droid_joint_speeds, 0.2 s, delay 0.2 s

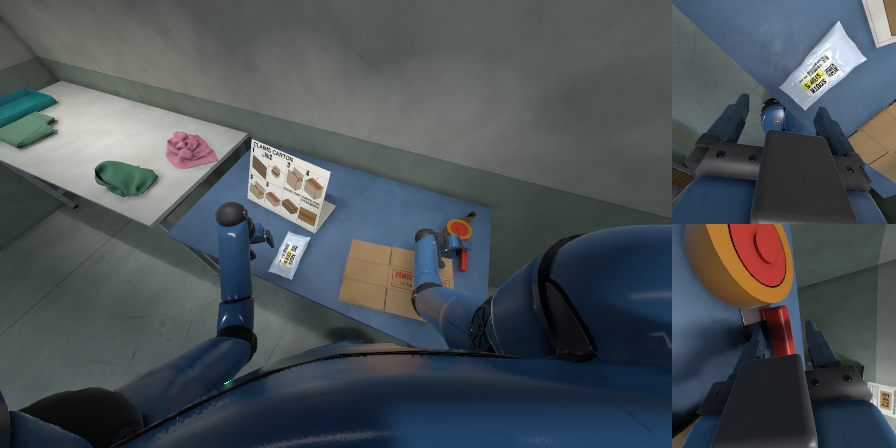R joints 31 17 53 -65 -60 19, 423 -623 51, -11 -85 -51, -28 -47 84, 58. L joints -4 14 103 0 -110 4, 529 181 191, 12 0 -99, 0 -100 0, 94. Torso joints 742. Base. Head -12 56. Camera 100 -15 895, 55 -12 -83, -21 -98 0

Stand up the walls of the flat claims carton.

[-0.02, -0.01, 0.09, 0.03, -0.06, -0.06, 0.38, 0.00, 0.01, -0.03, 0.00, 0.01, 0.00, 0.00, 0.000, 0.000, 0.000, 0.00, 0.00, 0.00]
